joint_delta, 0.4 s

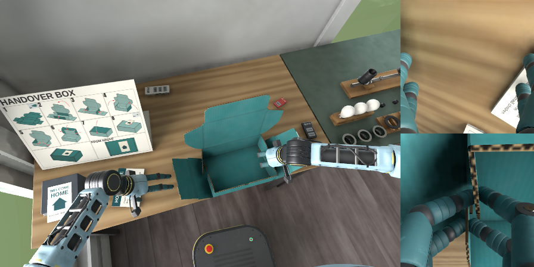R joints 48 41 -89 103 37 -66 -21, 430 -137 823, 27 2 -96, -7 100 0, 0, tips 18 3 125, 19 17 132, -19 7 125, -19 -7 126. L joints 17 66 -47 94 89 -56 -74, 395 300 835, 4 -42 -91, -9 90 -43, 112, tips 19 66 131, 19 -66 131, -19 -66 131, -19 66 131. Torso joints 805. Base. Camera 221 182 1607, 41 -10 -91, -19 -98 2

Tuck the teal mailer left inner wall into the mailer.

R499498499497495500503500t500514490i500483494m500487493r500513492 L506477494514482502530478t500486500i500514500m500513500r500486500 B500500500
